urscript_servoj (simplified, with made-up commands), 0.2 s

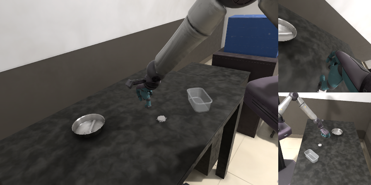R joints -97 60 -39 94 1 11 59, 327 505 93, 2 1 -100, 93 37 2, 29, tips 16 16 108, 16 78 109, 6 44 74, -10 40 66, -21 39 59. Torso joints 718. Camera -364 513 537, 88 1 -48, -4 -99 -9
servoj([-1.6980, 1.0521, -0.6725, 1.6328, 0.0192, 0.1922, 1.0312])
rq_move(177)
set_thumb([0.016, 0.016, 0.108])
set_index([0.016, 0.078, 0.109])
set_middle([0.006, 0.044, 0.074])
set_ring([-0.010, 0.040, 0.066])
set_little([-0.021, 0.039, 0.059])
set_torso([0.718])

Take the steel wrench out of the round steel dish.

servoj([-1.5709, 1.0494, -0.5010, 1.4695, -0.1118, 0.1299, 0.8125])
rq_move(212)
set_thumb([0.017, 0.025, 0.107])
set_index([0.017, 0.068, 0.107])
set_middle([0.006, 0.043, 0.075])
